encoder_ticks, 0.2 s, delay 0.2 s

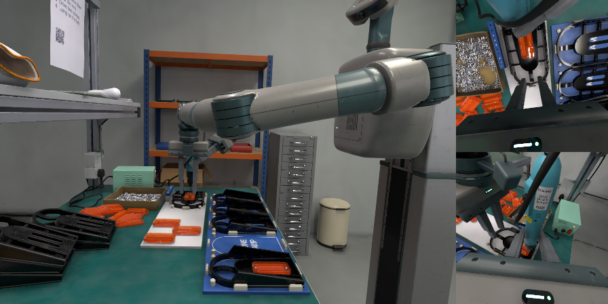R joints 68 57 -88 131 -161 58 -109, 631 -197 137, 77 29 -58, 35 -94 0, 36. L joints 77 5 -85 77 77 -91 -18, 628 -69 68, 0 0 -100, -100 -1 0, 31. Torso joints 657. Base. Camera 531 885 328, -4 -99 -13, -100 3 4
2817,2701,1050,3539,214,2710,806,36,2925,2101,1083,2925,2919,1011,1847,31,657,0,0,2048

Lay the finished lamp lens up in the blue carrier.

2865,2770,1063,3560,302,2678,759,26,2900,2096,1071,2907,2897,1033,1842,31,657,0,0,2048
